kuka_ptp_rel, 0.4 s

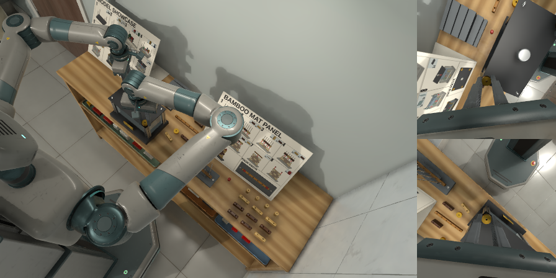R joints 99 22 -93 120 -83 86 -105, 470 -30 149, 1 0 -100, -39 92 0, 25. L joints 93 34 -88 103 -87 93 4, 598 152 148, 0 0 -100, -91 -41 0, 24. Torso joints 630. Base. Camera 73 -467 1141, 42 15 -89, 50 -86 9

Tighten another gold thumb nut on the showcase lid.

R: PTP_REL {A1 1.79, A2 -0.06, A3 -2.14, A4 0.04, A5 0.74, A6 -2.26, A7 48.64}
R: GRIP(18.2)
L: PTP_REL {A1 -1.06, A2 -0.09, A3 1.44, A4 -0.27, A5 -0.32, A6 1.07, A7 -49.45}
L: GRIP(18.4)
